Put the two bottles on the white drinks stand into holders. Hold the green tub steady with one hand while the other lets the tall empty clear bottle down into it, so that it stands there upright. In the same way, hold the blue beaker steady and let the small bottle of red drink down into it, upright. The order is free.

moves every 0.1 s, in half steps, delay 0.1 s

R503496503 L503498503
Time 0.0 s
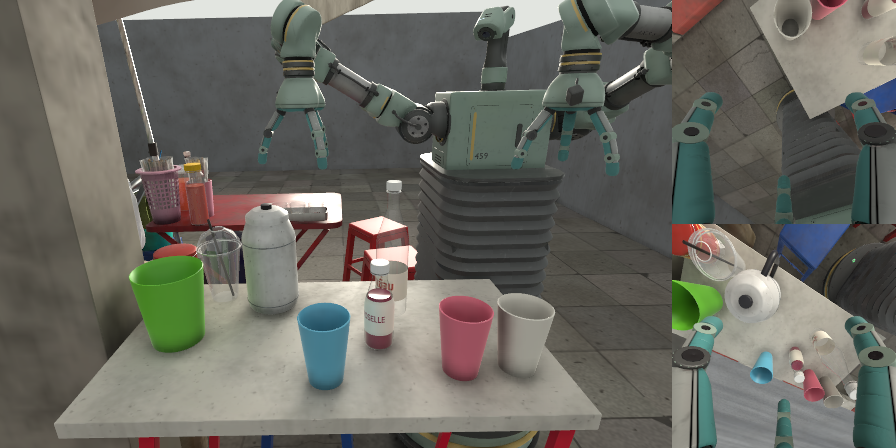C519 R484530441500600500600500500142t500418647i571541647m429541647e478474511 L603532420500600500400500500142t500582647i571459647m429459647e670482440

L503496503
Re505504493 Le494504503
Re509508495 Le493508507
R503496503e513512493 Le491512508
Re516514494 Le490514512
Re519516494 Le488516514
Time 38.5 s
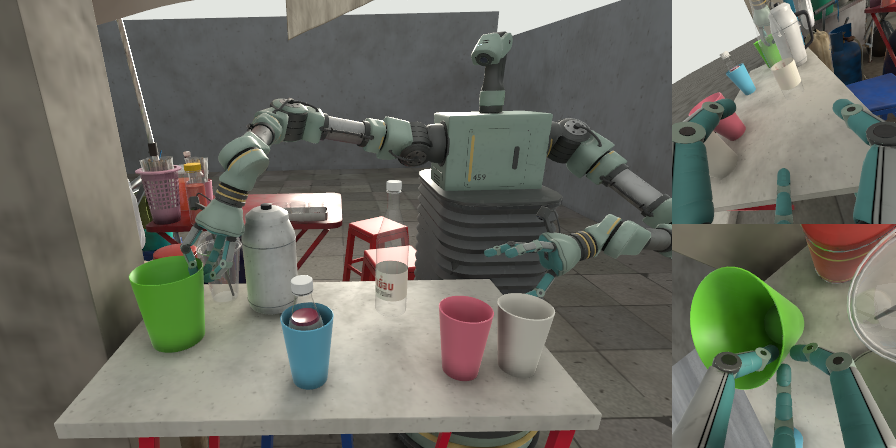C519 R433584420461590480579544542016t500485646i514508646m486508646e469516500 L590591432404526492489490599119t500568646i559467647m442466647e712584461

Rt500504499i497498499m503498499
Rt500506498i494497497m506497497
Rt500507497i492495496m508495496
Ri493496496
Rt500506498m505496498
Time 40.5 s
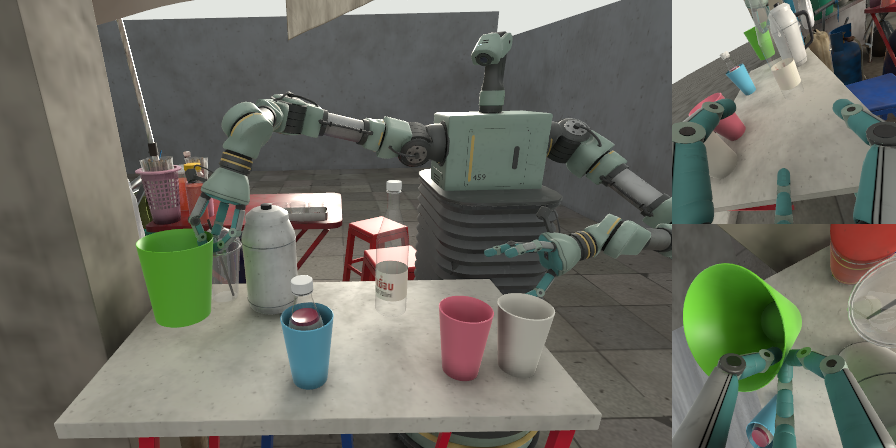C519 R441564418469590470565543563002t500489646i506505644m494505644e469510506 L590591433404526492489490599119t500568646i559467647m442466647e712584462

R581388488500452500500t500508496
R585392490501452499500i494495496m506495496
R588394490501454499500t500508496
R592398491501452499500
R597406493500452500500
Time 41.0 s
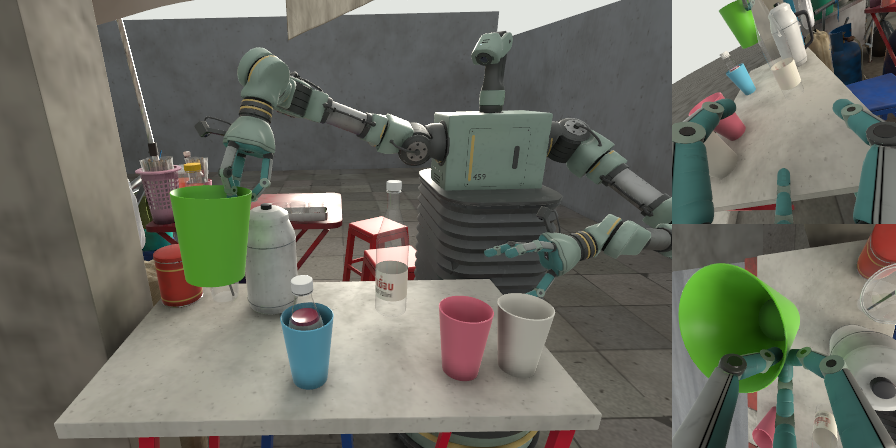C519 R459541415482591462539542582002t500490646i506505644m494505644e474498507 L590591432404526492489490599119t500568646i559467647m442466647e712584462

R599416493500448500500
R604430495500446500500e519470488
R605450499500444500500
R605472502500444500500
R600500506499442499500
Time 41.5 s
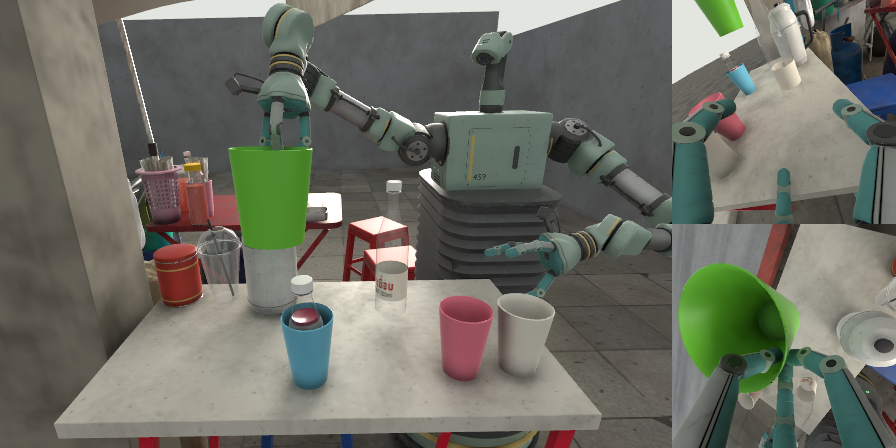C519 R479527413495591459508542591002t500490646i506505644m494505644e477491506 L590591432404526492489490599119t500568646i559467647m442466647e712584462

R596528507499442499500
R586558511499442499500
R576582512500446500500
R565604511500450500500
R553618511500454500500e475566485
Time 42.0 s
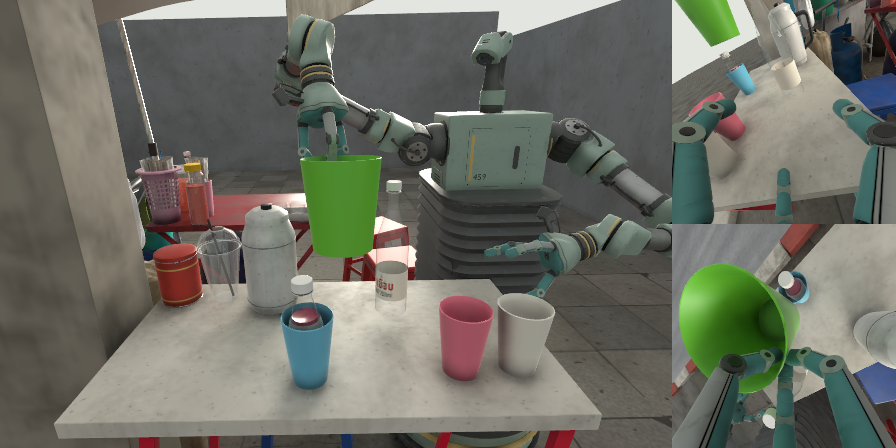C519 R499534414513591460470542586002t500490646i506505644m494505644e475495505 L590591432404526492489490599119t500568646i559467647m442466647e712584461

R545628510499458499500
R536632507499462499500
R529630506499466499500
R524624505500470500500
R518602505500476500500
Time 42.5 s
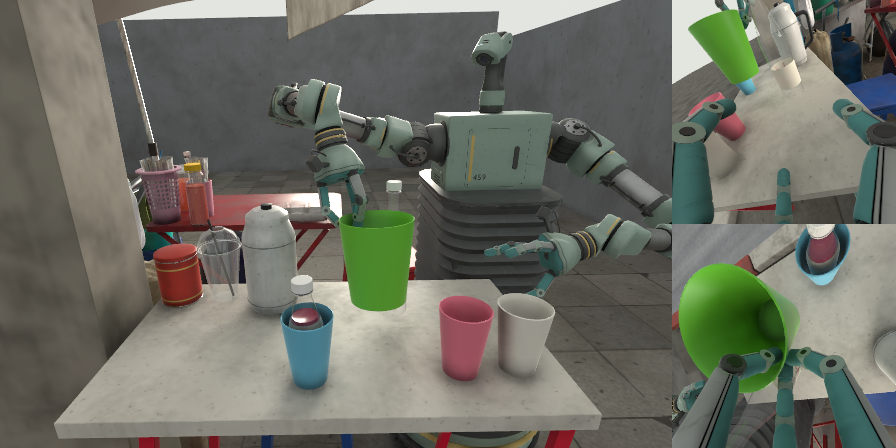C519 R508562416524591466445542573002t500490646i506505644m494505644e471509502 L590591432404526492489490599119t500568646i559467647m442466647e712584461

R513576505500482500500
R506542503
hold
hold
hold
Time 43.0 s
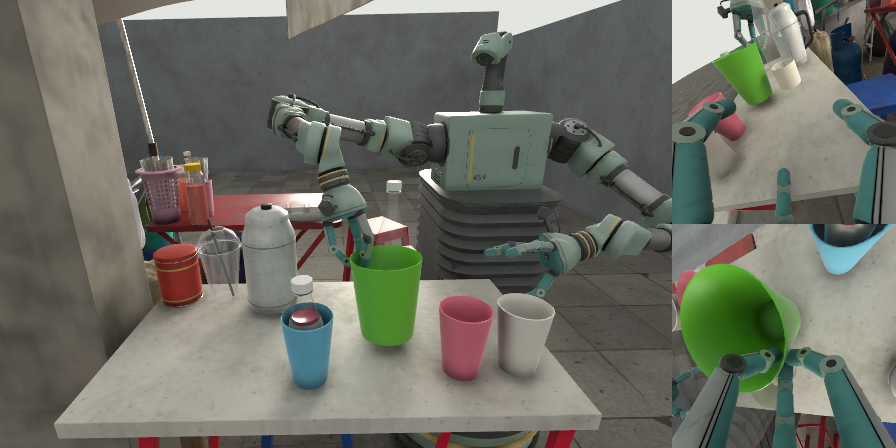C519 R511578416528591470437541566002t500490646i506505644m494505644e470513500 L590591432404526492489490599119t500568646i559467647m442466647e712584461

R504508499504500502500
R506520495510500505500
R506528495
R504526499507500505500
R503516503t500504497i498497498m502497498
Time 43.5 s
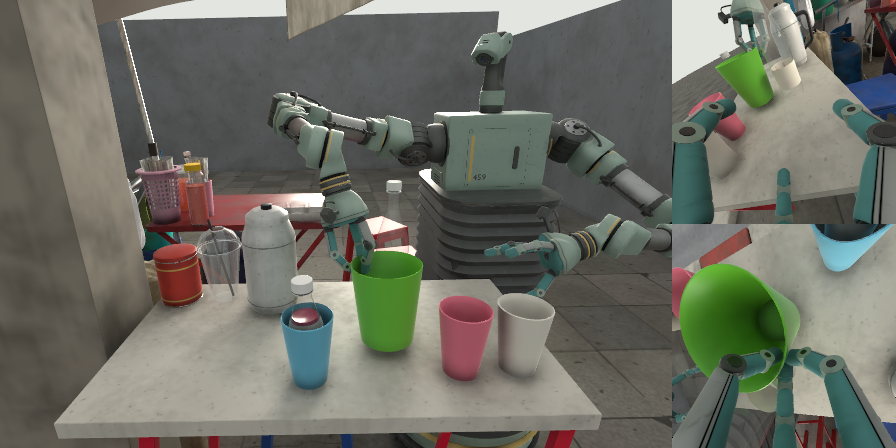C519 R511581415527593474436538567002t500490646i506505644m494505644e472512496 L590591432404526492489490599119t500568646i559467647m442466647e712584461

R501506504t500496500i505501501m495501501
Rt500492500i510504502m490504502
R501498501t500492501m490504503
Ri507504502m493504502
Ri503502501
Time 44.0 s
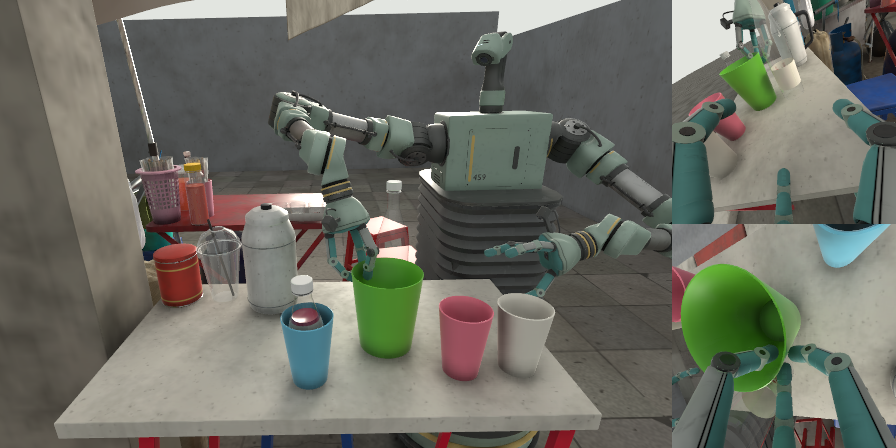C519 R511584415526593475436536568017t500483646i514508646m486508646e472512495 L590591433404526492489490599119t500568646i559467647m442466647e712584461

hold
Rm499500500
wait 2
R503478503t500498500i503501500m498501500 L489492497501500499500t500490500i493503500m506504500
R501460501e500496503 L478484491506498497500t500486500i490505500m509506500
R501444501i502501500e501490504 L464474484520492495500i490505500m509506500
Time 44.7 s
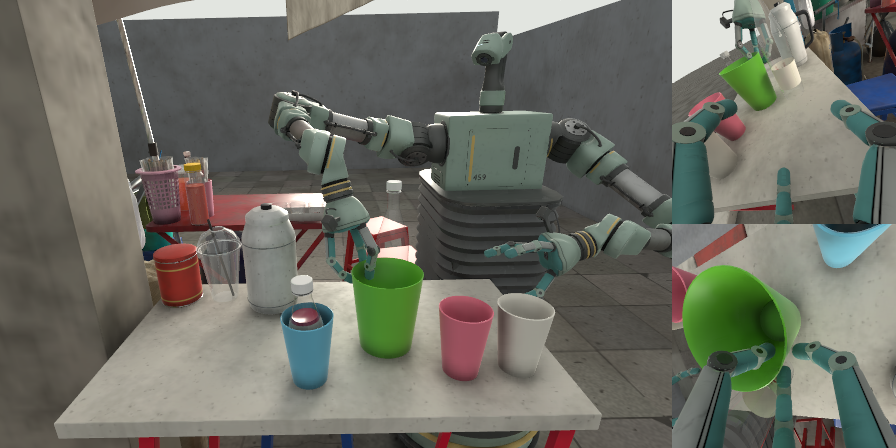C519 R511581415526593475436536568026t500479647i518510646m482510647e472511495 L588590432404526492489489599106t500560647i553469647m446469647e710583460

R501438501e504482504 L457468480536486492500i490506500m509505500
R503432503 L439454472553478487500t500497500i490506500m510505500
R503428506503500497500 L422442463566470483500t500497500i490506500m510505500
R500420521509504492500 L406434456573464482500t500494500i490506500m510506500
R497410538516506485500t500496500i503502500m497502500 L397430453576460482500t500492500i490506500m510506500
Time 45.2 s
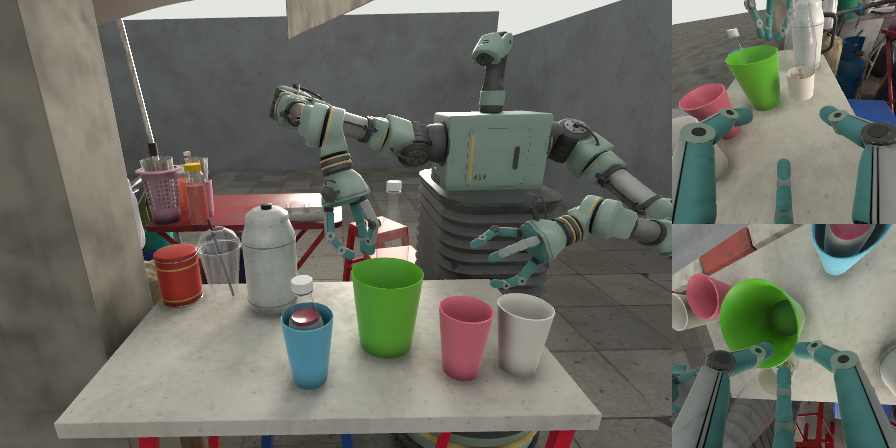C519 R511569415527593476436536568028t500478647i519511647m481511647e473508496 L576582426408537490474460588081t500552647i540477647m459476647e698581451

R497396562522508480500t500488500i510506500m490506500 L393430451574458483500t500489500i489506500m511506500
R501388578527508476500t500483500i514509500m485508500 L392434450573454482500t500488500i495503500m506504500
R515386581531508474500e503476524 L393444451572450483500t500488500i495503500m505503500
R529392571534510475500i507504500 L396454452572446483500t500499500i497502499m504502499
R543410547532508476500 L407472458569444483500t500500499i495503499m506503499
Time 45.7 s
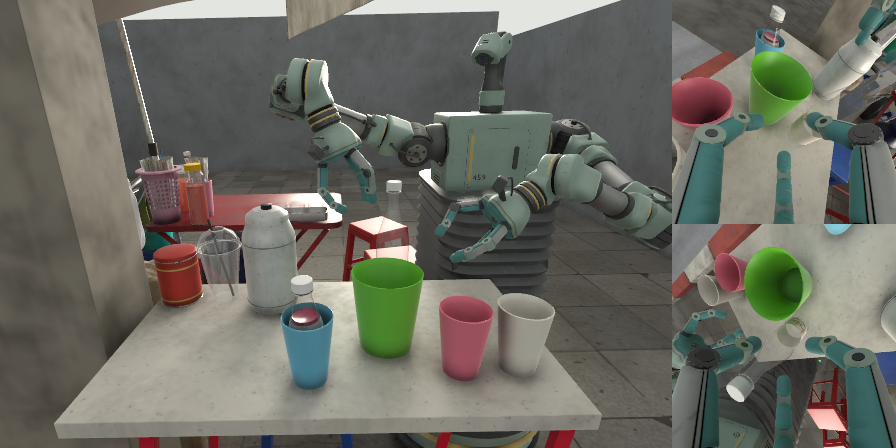C519 R512547429540591490446533578059t500462647i532519647m468518647e473503503 L553570414418555487445428542053t500536647i529483647m470483647e668567437

R547430525529508481500 L421488464564444484500t500499500i499501500m501501500
R546450509519504488500 L444502475551452488500t500495499i498501499m502501499
R542462502510502493500 L464510484537462490500t500496500
R531474501 L483508494520478495500t500496500i501499500m499500500
Lt500499500i499501500m501501500
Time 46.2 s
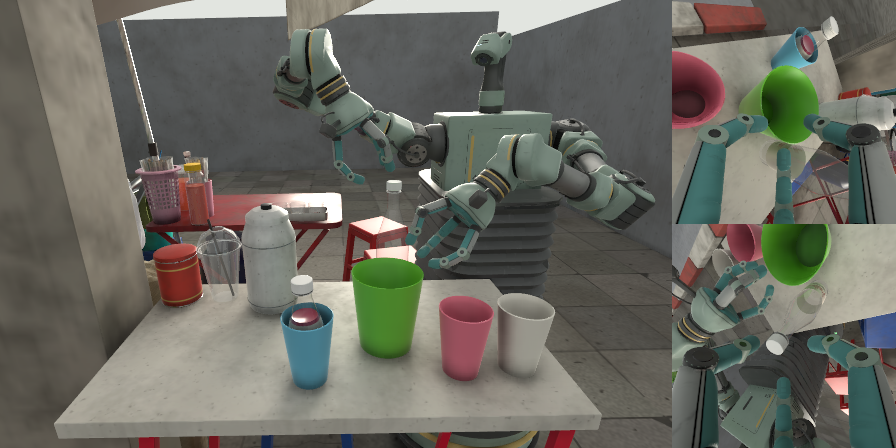C519 R521534433550587502453525584063t500461647i534519647m466519647e477495501 L539570408429569486432428489046t500534646i525485646m474485646e644555436

L501500501t500499501i502499501m498499501
Lt500499500i498501500m502501500
L503498503500500500500i502499501m499499501
Lm499499500
hold
R503498503
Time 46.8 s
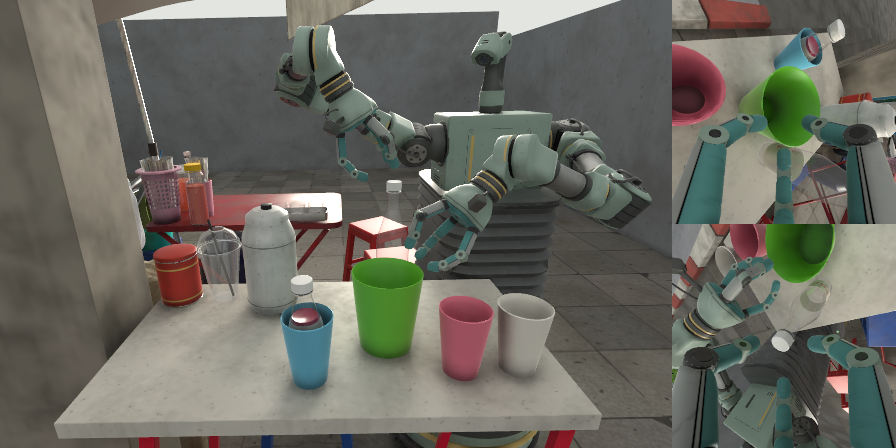C519 R522534433550586502453525584063t500461647i534519647m466519647e477494500 L539570408430570485432428486047t500531646i527484647m473484646e643555436

hold
R503500503
hold
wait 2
R510512502t500505500i496498500m505498500 L501518501t500497500i496502499m503502500
R517528501t500506500i496497500 L500538503t500496500m504502500
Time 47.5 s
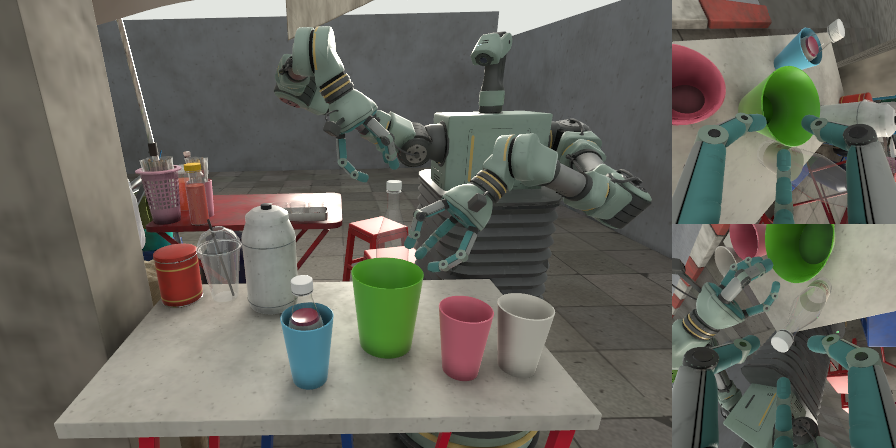C519 R522534433550586502453525584062t500461647i534519647m466519647e477495500 L539570408430570485432428486047t500531646i527484647m473484646e643555436

R525542501t500506500i496497500m505497500 L500558503t500500501i498501499m501501500
R527544503t500506500i496497500m505497500 L500560503t500499500i497502499m502502499
R525538504i496498500 L500552503t500496500i497502500m504502500
R520530504t500504499i495498499m505497498 L500540503t500495500i497502501
R514516503t500501500i498499500m502499500 L500524503t500496500i497501501m503502501
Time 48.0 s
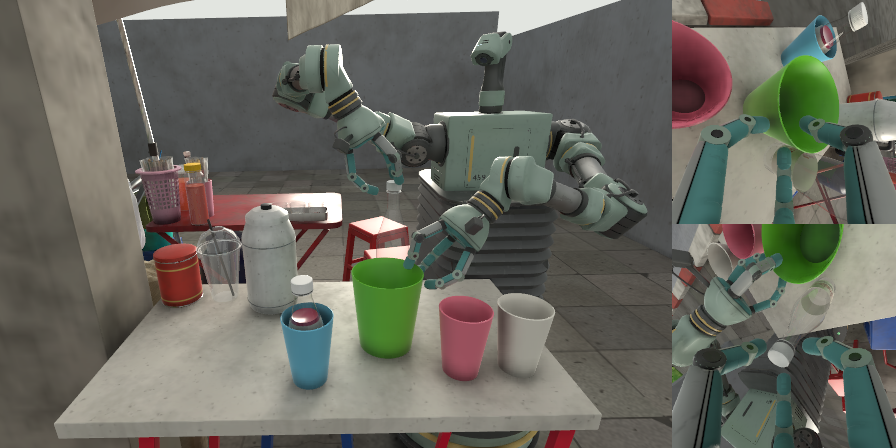C519 R526542433550587502453525584047t500470647i528516647m473515647e476498500 L538581408430570485432428486038t500528646i523487646m477487646e643562438

Lt500495500i497502500m504502500
Lt500495500i496502500m504503500
Rt500504500i497498500m504498500 Lt500495500i496503500m504503500
Rt500506500i496498500m505497500 Lt500495500i496502500m504502500
Ri496498500m505497500 Lt500495500i496503500m504502500
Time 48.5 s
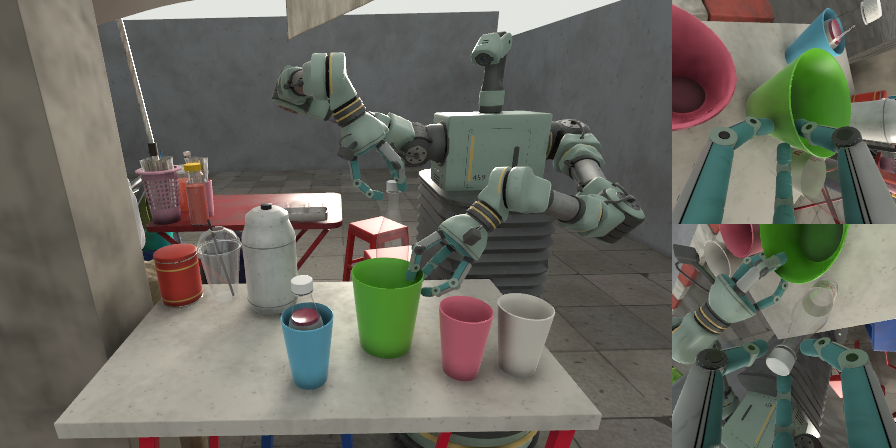C519 R527545433550586502453525584042t500471647i525514647m475514647e476498499 L538584408430570485432428486025t500520646i518489647m482490647e643564438

Rt500505500i496498500m505497500 Lt500495500i496502500m505502500
Rt500505500i496498500m505497500 Lt500498500i496502500m504503500
Rt500501500i496498500m501499500 Lt500498499i497502499m503502499
Ri496498500 Lm502502498
Ri496497500
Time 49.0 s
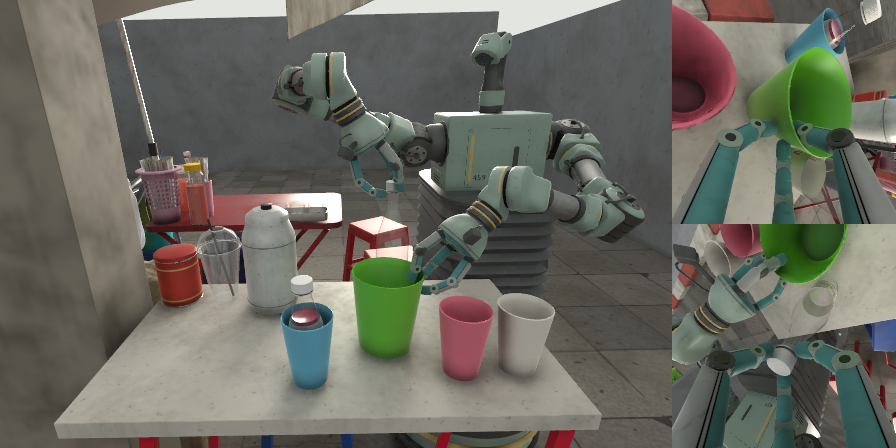C519 R527544433550586502453525584029t500477647i519511647m480511648e476498499 L538584408430570485432428486016t500516647i514491647m487492647e643564438

Ri496497500
Ri496497500
Rt500505498i497499498m506497497
Rt500508497i494497496m510495496
Rt500508497i493496496m510495496
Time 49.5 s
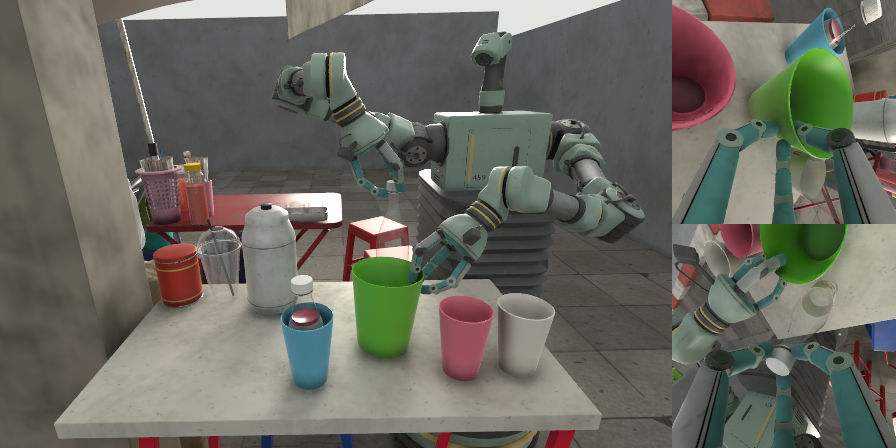C519 R527545433550587502453525584026t500478647i516509646m481511647e476498499 L538584408430570485432428486015t500515646i514492646m487492646e643564438

Rm509494496
hold
Ri492496496
Rt500507497
Rm509493496
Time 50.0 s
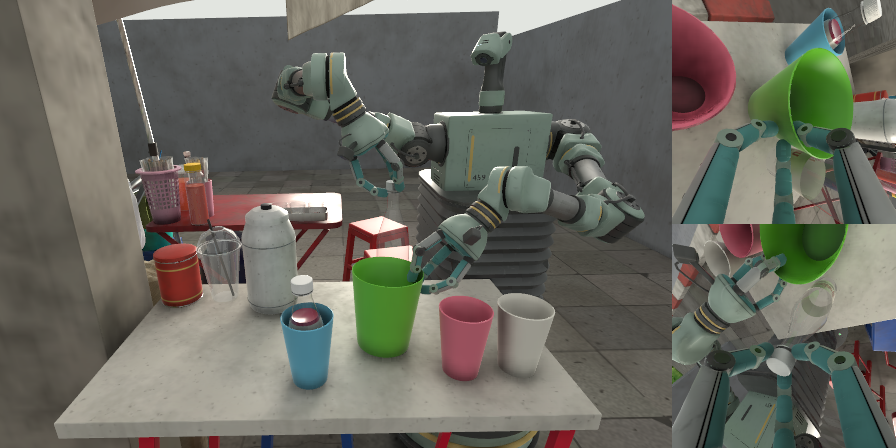C519 R527545433550587502453525584025t500478647i516509646m482511647e476498499 L538584408430570485432428486015t500515646i514492646m487492646e643564438

Rt500508497i491496496
R503488503i491495496
R501472501
R507460502500502503500m510493495
R513456502501504504500
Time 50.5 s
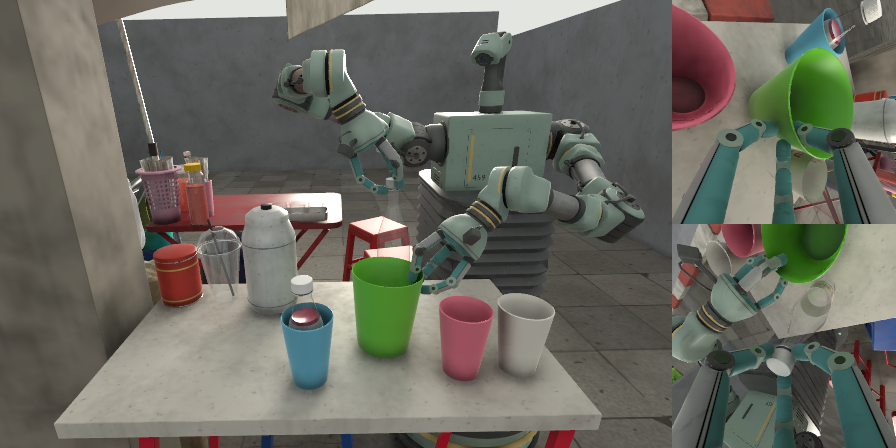C519 R527541433550587502453525585025t500479646i516509646m482511647e476497499 L538584408430570485432428486015t500515646i514492646m487492646e643564438

R525460507501512507500t500508497i490495495m510492495
R536464516500522508500t500509497i490494495m511492495e507482507
R537454523500530508500i489494495
R523434528501532510500 L503496503i499501499
R500408521502532509500t500509496 Lt500498499m502501499
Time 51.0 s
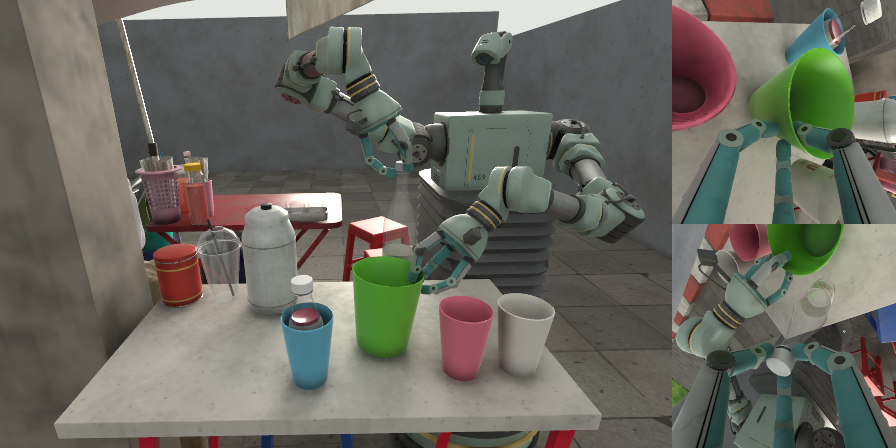C519 R533532436544589495465522591025t500479647i515509646m482511647e478491502 L538584408430570485432428486015t500515646i513492646m487492646e643564438

R480390513501530507500 Li499501499
R465378497500528503500
R455376484500524503500
R452380465500524500500
R456386449500524500500
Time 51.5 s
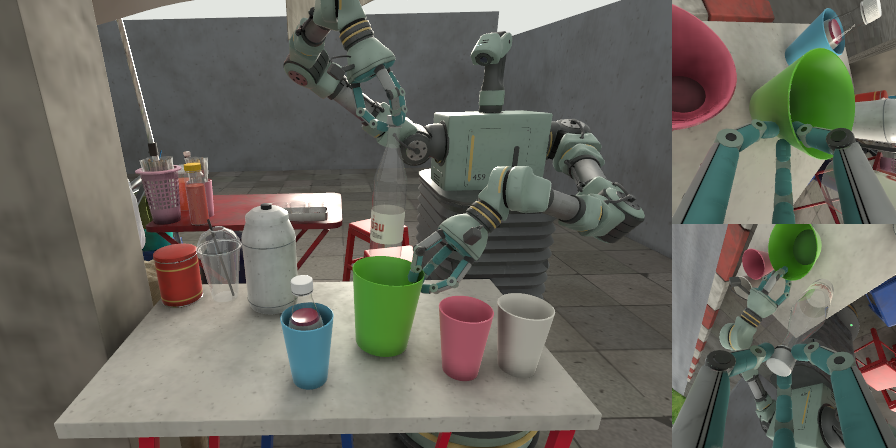C519 R525508434540591487484521596024t500479646i515509646m482511647e486479506 L538584408430570485432428486013t500514646i513492646m488492645e643564438

R464402428500524500500
R474420410499526501500
R489450396499526501500e571474403
R503480394499528501500e559494402
R511508408500526500500
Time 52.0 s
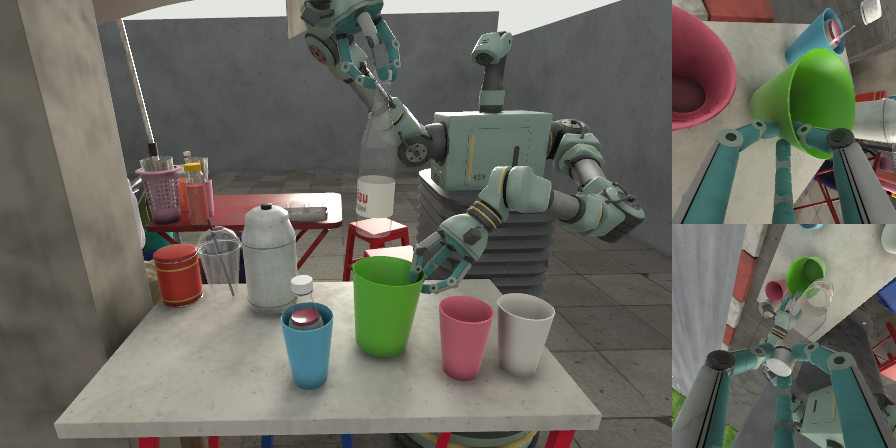C519 R520493417537591481501521598024t500479646i515509646m482511647e498470495 L538584408430570485432428486013t500514646i513492646m488492645e643564438

R513522434500522500500
R510520464499516501500 Lm500501500
R506510486
R504502499
R503498503499502499500
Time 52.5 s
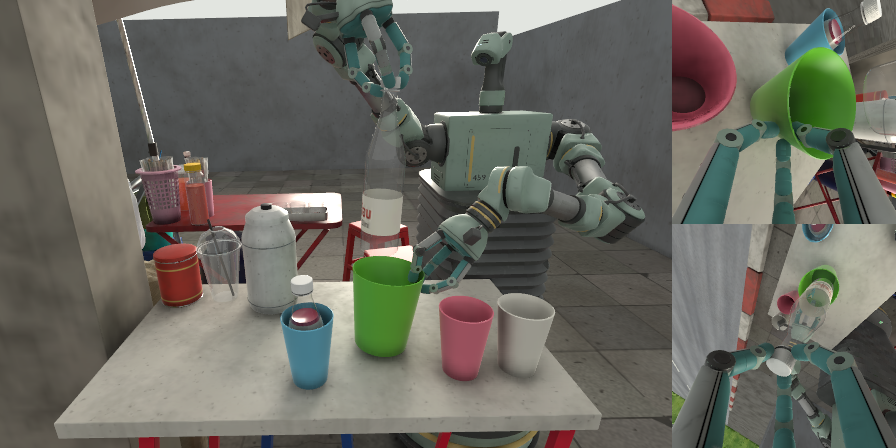C519 R521497405534591476513521597024t500479646i515509646m482511647e503471485 L538584408430570485432428486012t500514646i513492645m488492645e643564438

hold
R503498503
hold
hold
hold
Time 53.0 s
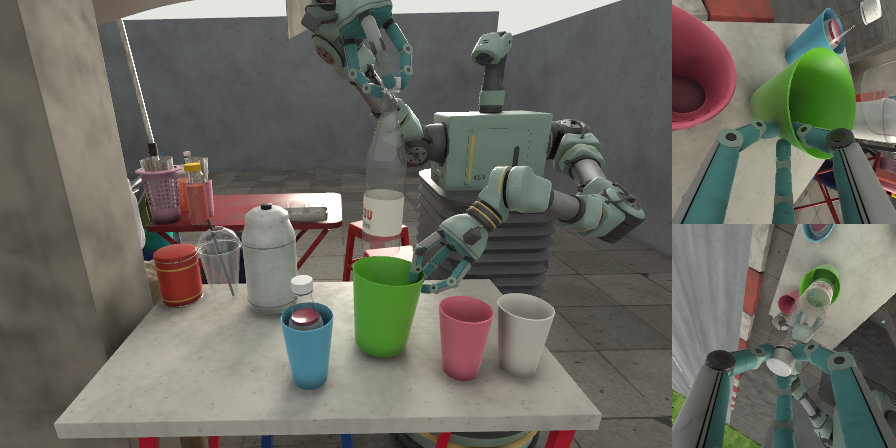C519 R521497405534591476514521597024t500479646i515509646m482511647e503471485 L538584408430570485432428486012t500514646i513492645m488492645e643564438

R497510503499500499500 L499494501500500494500
R493524501497500497500 L496492501500500489500
R487538501496500496500 L494492503500500489500
R487542501495500494500
R491544502 L501496501
R499546501
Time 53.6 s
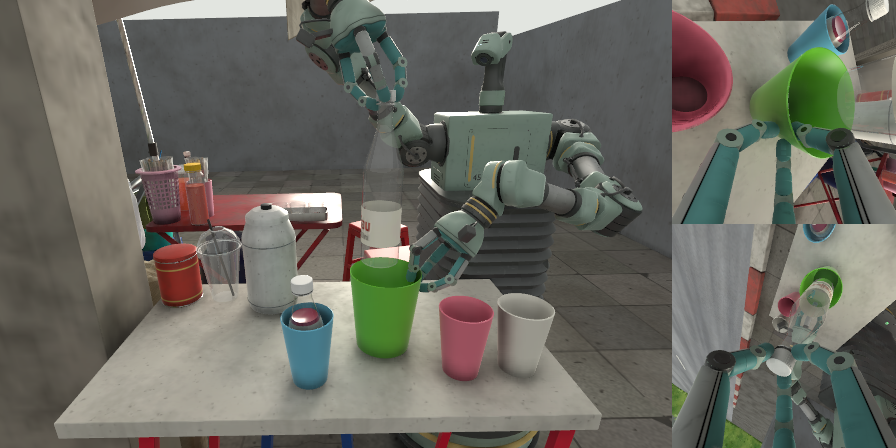C519 R519503405537589474514522596024t500479646i515509646m482511647e498475487 L537584408434573486428432485012t500514646i513493645m488493645e640560438

R503550503
R503556503
R501564504
R503572503
R503576503
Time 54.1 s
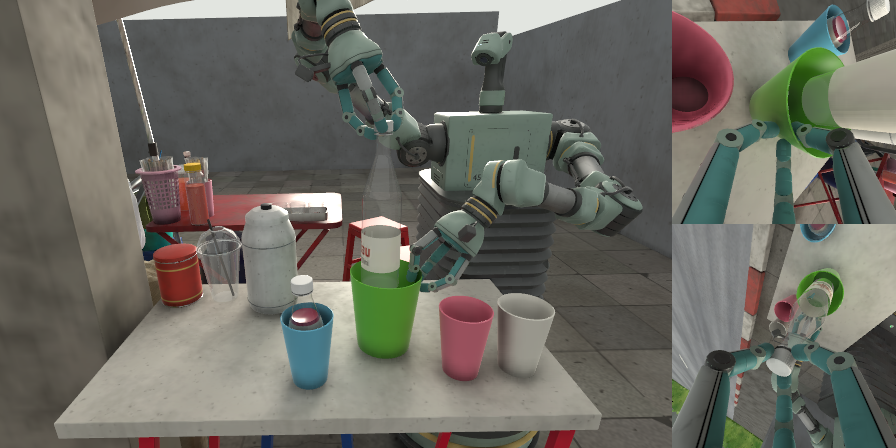C519 R519515405537589473515523596024t500479646i515509646m482511647e491480489 L537584407434574486428432485012t500514646i513493645m488493645e641560438

R503576503i489494494m510491495e469542496
R506576503
R507574505
R508566506
R507556505
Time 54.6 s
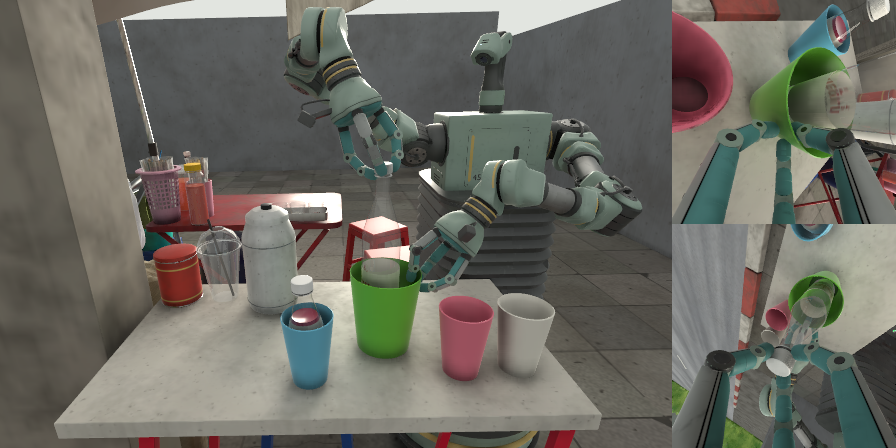C519 R519534405537589473515523596024t500479646i515509646m481510647e484489490 L537584407434574486428432485012t500514646i513493645m488493645e641560438

R507542505
R506530503
R506522503
R503516503
R503510503
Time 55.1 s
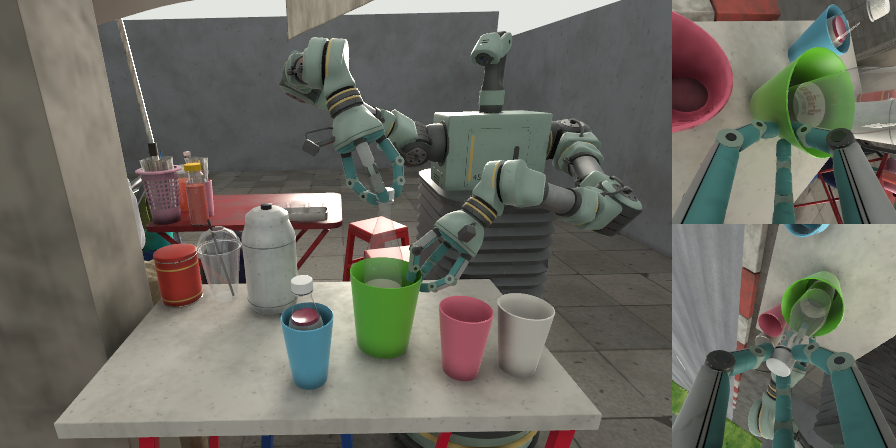C519 R520542405537589473515523596024t500479646i515509646m481510647e482492490 L537584407434574486428432485012t500514646i513493645m488493645e641560438

Ri490494495m512493495
hold
hold
Rt500504499i495497498m506496498
Rt500499500i499500500m500499500
Rt500498500i501501500m499500500 Lt500502500i501499500m499499500
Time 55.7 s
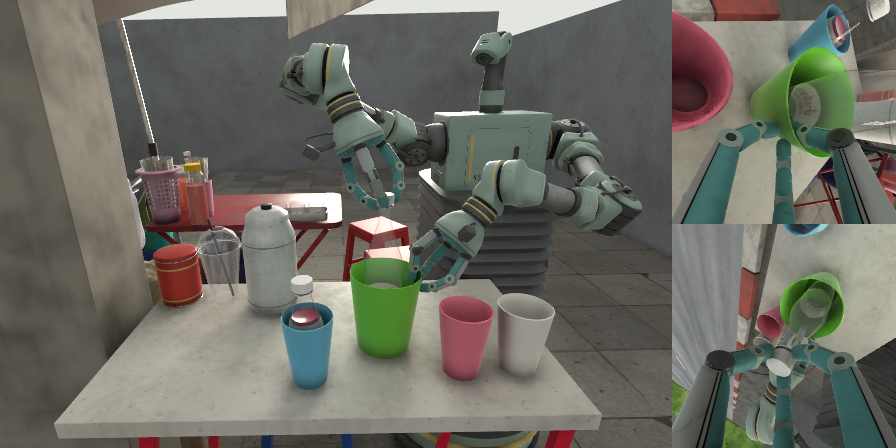C519 R520543405537589473515523596026t500478647i515509646m481511647e482493490 L537584407434574486428432485012t500514646i513493645m488493645e641560438

Rt500498500i502501500m498501500 Lt500503500i503498500m497498500
Rt500497500i503502500m497502500 Lt500504500i504498500m496498500
Rt500496500i506503500m496503500 Lt500506500i505497500m494497500
Rt500497500i506503500m497502499 Lt500505501i505498501m495497501
Lt500504501i504498501m496498501
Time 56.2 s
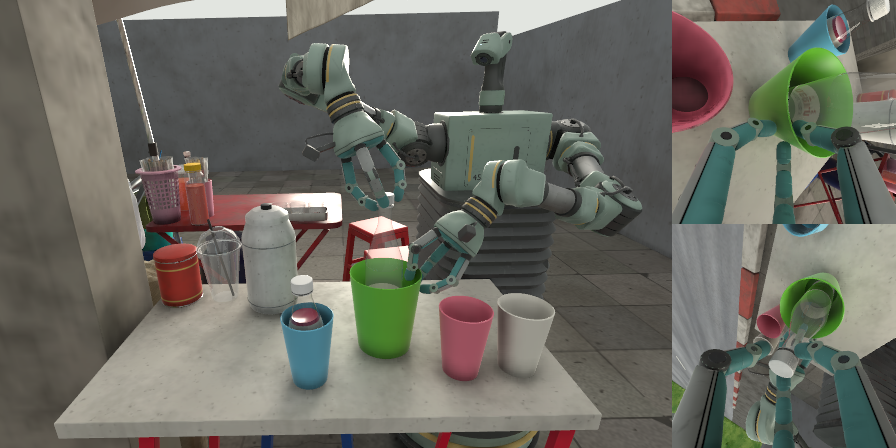C519 R520543405537589473515523596035t500473647i520512646m477513647e482493490 L537584407434574486428432485023t500520646i517490645m483490645e641560438

Ri503501500
hold
R500488506t500493500i507504500m494504500 L503488503t500506500i505497500m495497500
R493474510 L503472503
R484456515 L503454503t500504500e487476495
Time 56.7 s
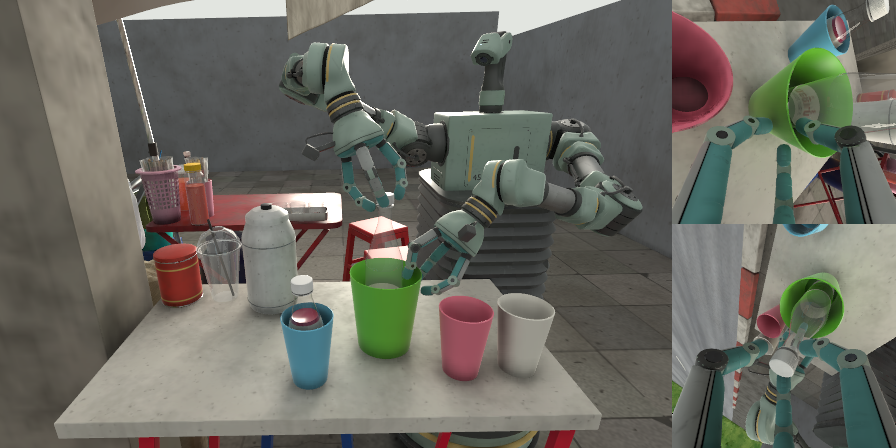C519 R519542405537589473515523596049t500467647i528516646m472516646e482492490 L537582407434574486428432485036t500527647i523487646m478487646e641559437

R479444519 L503440503
R479446525t500510500i492495500m508495500 L504436504500500500500
R480460532499496501500t500503499i497499499m503499499 L507438505
R480480546491490505500t500506498i493496498m507496498 L522452509
R476498565481478515500t500505500i496498500m504498500 L549472518
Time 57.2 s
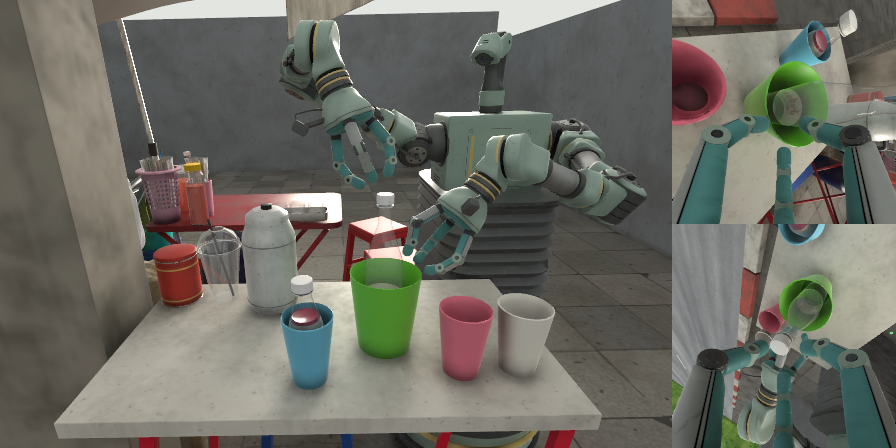C519 R515533411537589472513525596042t500471646i524514646m475514646e481491496 L538571408434574486428432485039t500528647i524486646m476486646e641552436

R477516573471468521500t500504501i498498501m502499501e449556574 L566488521
R484536569466462525500t500503501i498499501m502499501e447574570 L570500523
R495566545466460528500t500503500i497498500m503498500e453584549 L553502516
R508600517468462530500t500504499i496498499m504498499e464584525 L531502510
R513624496470464530500t500502500i498499500m502499500
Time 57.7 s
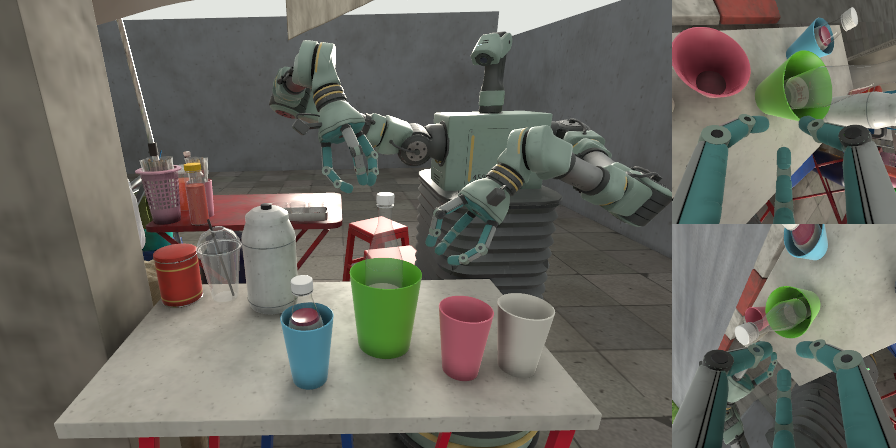C519 R511541422531587462485544589031t500477647i521512646m479512646e472502509 L550570411434574485428432485040t500528647i524486646m476486646e651553434

R516638488476470524500t500503499i498499499m502499499
R513624491482478519500t500505498i494496498m506496498
R510600499488484514500t500499501i500500501m500500501
R506564503491490508500t500497501
Rt500497501
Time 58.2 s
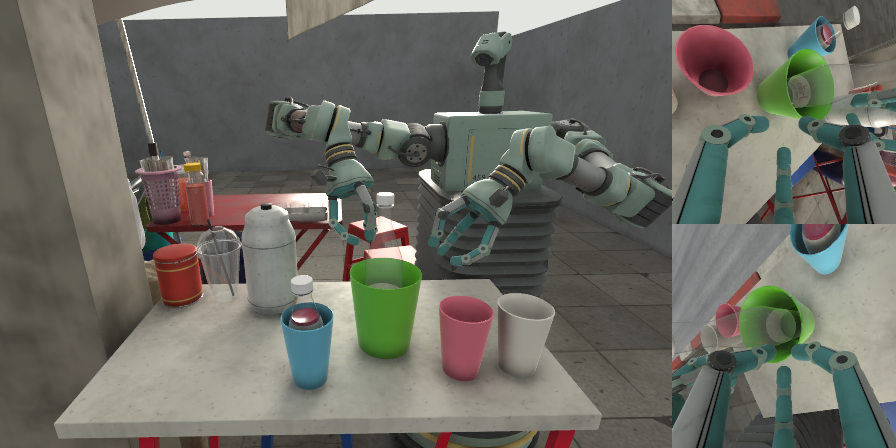C519 R513567419525585454462552576024t500480646i517510646m483510646e467516510 L550570411434574486428432485040t500528647i524486646m476486646e652554434

R503508503
hold
hold
hold
R503512500t500505500i495497500m505497500
R504530499
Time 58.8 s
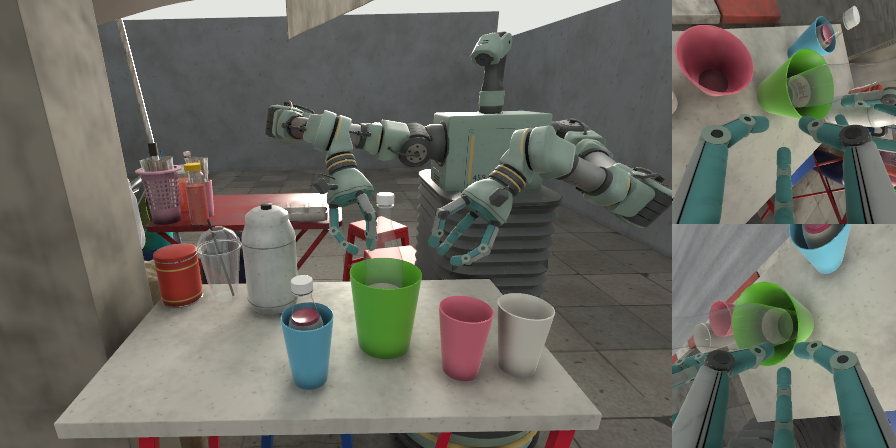C519 R513570419525585453461553575028t500478646i519511647m481511647e467518510 L550570411434574486428432485040t500528647i524486646m476486646e652554434

R506548497t500505500i495497500m505497500
R506554497t500501500i498499499m502499499
R504552499499502501500t500504498i494497497m506496497
R503546500t500503500i498499500m502499500
R504536502t500503499i495497498m505497498
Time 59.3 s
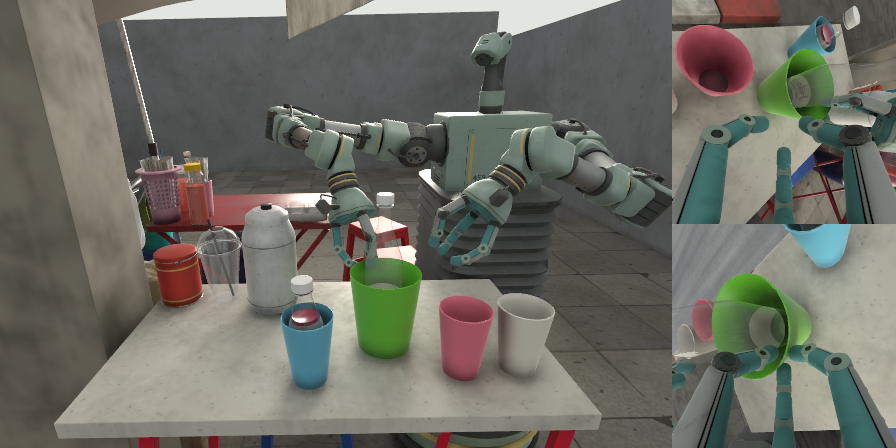C519 R514581418525585453461553575012t500485646i512507645m488507645e467519508 L550570411434574486428432485040t500528647i524486646m476486646e652554434

R504528502500500500500t500507497i491495495m509495495
R503516503t500511494i486492491m514492491
Rt500498501i503501502m497502502
Rt500502499i500499500m500499500
Rt500506497i494496497m506496497
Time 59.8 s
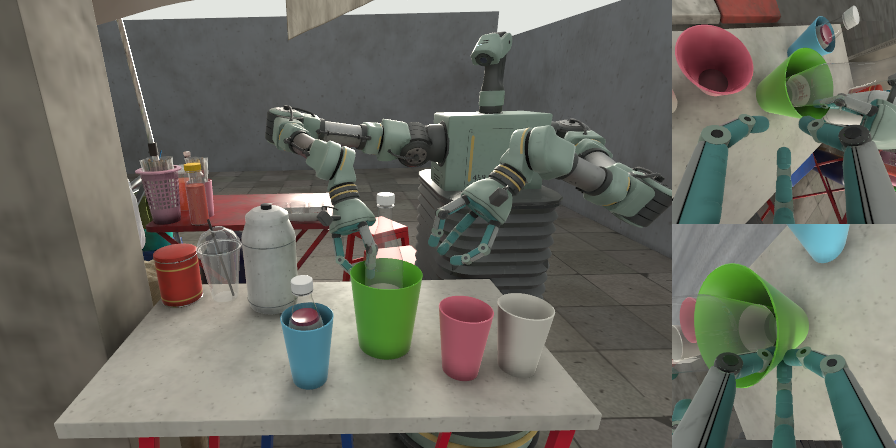C519 R514585418524585453461553575005t500487645i507505644m492505644e467520507 L550570412434574486428432485040t500528647i524486646m476486646e652554434

Rt500511495i488493493m512493493
Rm511494493
hold
hold
R501484501
